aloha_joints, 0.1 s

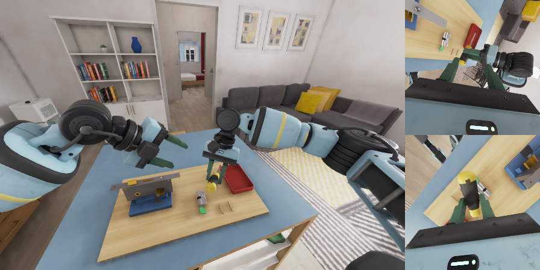R joints 115 41 -85 94 110 -89 88, 497 -166 140, -22 28 -94, 58 80 11, 32. L joints 106 24 -61 102 -92 69 -93, 508 -47 263, 16 -72 -67, 14 -66 74, 60. Torso joints 415. Base. Camera 195 -27 507, 82 -26 -51, -30 -95 0
[1.847, 0.413, -1.059, 1.778, -1.605, 1.202, -1.622, 0.54, 2.015, 0.719, -1.485, 1.633, 1.922, -1.557, 1.535, 0.29, 0.415, 0.000, 0.000, 0.000]

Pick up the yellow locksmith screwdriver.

[1.842, 0.414, -1.061, 1.778, -1.606, 1.199, -1.623, 0.54, 2.016, 0.725, -1.478, 1.606, 1.987, -1.516, 1.641, 0.00, 0.417, 0.000, 0.000, 0.000]
